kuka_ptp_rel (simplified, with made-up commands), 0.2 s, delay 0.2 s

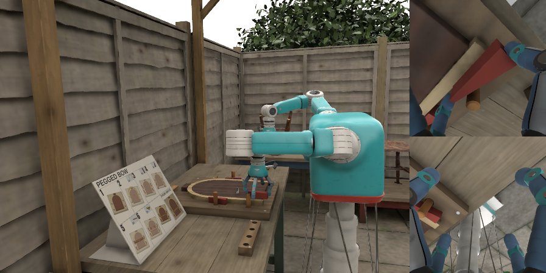R joints 97 102 -94 125 -76 79 38, 349 -408 189, 1 0 -100, -100 -3 -1, 102, tips 0 -58 123, 57 0 123, 0 58 123, -58 0 123. L joints 89 36 -83 117 -93 80 -85, 338 65 93, 0 0 -100, -100 7 0, 80, tips 0 45 123, 95 0 109, 0 -48 123, -95 0 109. Torso joints 416. Base. Camera 124 1426 557, 31 -94 -15, -95 -31 -4

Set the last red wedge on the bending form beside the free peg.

R: PTP_REL {A1 -0.03, A2 0.03, A3 -0.01, A4 -0.03, A5 0.00, A6 -0.03, A7 -0.07}
R: GRIP(102.8)
L: PTP_REL {A1 -0.78, A2 0.85, A3 -0.63, A4 0.55, A5 -0.52, A6 -0.14, A7 0.12}
L: GRIP(65.4)
